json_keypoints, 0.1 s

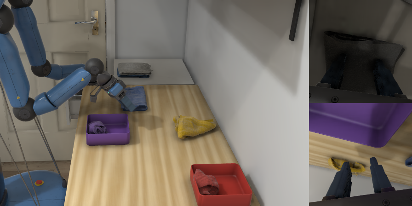R 551 -187 883, 62 -1 -78, -32 91 -26, 37. L 383 458 589, 5 1 -100, -17 99 0, 54. Base. Camera 453 -1630 1590, 13 89 -43, 99 -12 3
{"right": {"points": [476.8, -186.3, 977.2, 560.5, -213.0, 890.6, 542.4, -161.4, 875.7]}, "left": {"points": [377.1, 456.6, 708.4, 376.7, 494.2, 588.6, 389.3, 421.7, 588.4]}, "base": [0.0, 0.0, 0.000]}

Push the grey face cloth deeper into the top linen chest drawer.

{"right": {"points": [477.1, -186.0, 977.1, 560.7, -212.7, 890.5, 542.6, -161.1, 875.6]}, "left": {"points": [382.3, 458.2, 706.9, 384.8, 495.8, 587.2, 396.8, 423.2, 587.3]}, "base": [0.0, -0.1, 0.000]}
